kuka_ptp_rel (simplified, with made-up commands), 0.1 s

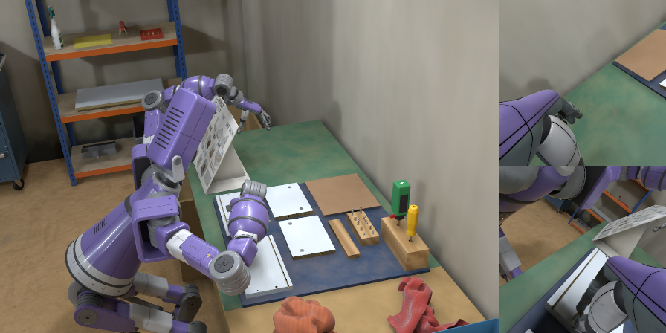R joints 128 64 -68 132 125 -71 -31, 349 -105 895, -1 5 -100, -18 98 5, 1, tips 15 35 124, 16 56 126, 7 45 62, -10 43 56. L joints 35 114 26 105 105 -70 25, 503 364 1013, 0 0 -100, -100 1 0, 96, tips 15 12 123, 21 -106 124, 4 -106 125, -13 -107 122. Torso joints 222. Base. Camera 136 -1660 1999, 14 86 -49, 98 -20 -6

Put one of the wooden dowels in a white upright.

R: GRIP(3.5)
R: SET_index({index_x -1.0, index_y 1.3, index_z -0.3})
